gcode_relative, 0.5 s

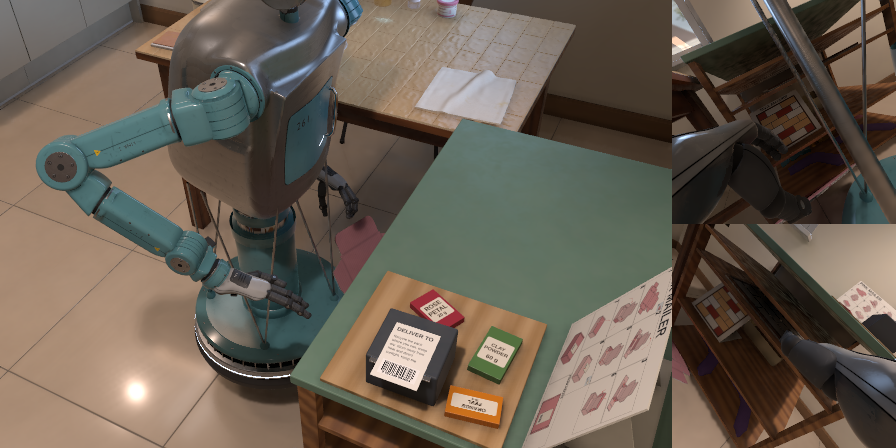R 218 -340 648, 16 4 -99, 95 26 17, 41, tips 58 92 68, 26 143 96, 4 153 102. L 118 195 483, 28 -31 -91, -95 3 -30, 66, tips 15 -6 124, 21 -87 125, 4 -87 125. Base. Camera 832 -1138 1780, -36 66 -66, 89 46 -2

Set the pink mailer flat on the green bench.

T1 G91 G1 X0.1 Y0.0 Z-8.7 A0.3 B-0.3 C0.0 S41.9
T1 M100 (thumb) 0.6 0.1 0.0
T2 G91 G1 X1.3 Y0.1 Z-9.8 A0.0 B-0.7 C0.0 S66.2
